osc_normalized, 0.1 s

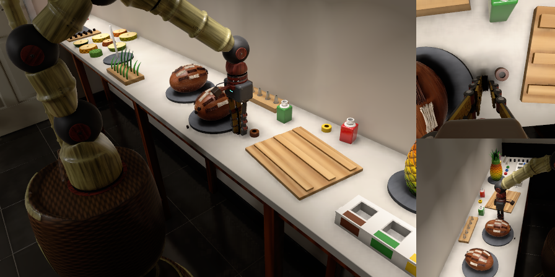R 522 -38 870, 0 0 -100, 10 -100 0, 18. Base. Camera 40 -921 1510, 31 77 -55, 89 -44 -11

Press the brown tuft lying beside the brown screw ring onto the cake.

[0.000, 0.000, 0.000, 0.000, 0.000, 0.000, 0.86, 0.000, 0.000, 0.000]
